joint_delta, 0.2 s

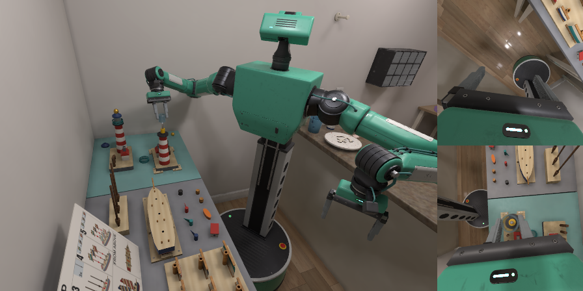R joints -49 53 69 131 105 -95 -48, 295 -466 303, 24 45 -86, 88 -48 0, 36. L joints 45 78 -37 122 87 -102 40, 443 421 291, 0 0 -100, 0 -100 0, 110. Torso joints 745. Base. Camera 1039 357 782, -73 -47 -50, -57 82 7

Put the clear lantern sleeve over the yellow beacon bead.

R497484465499470521478496 B500500500
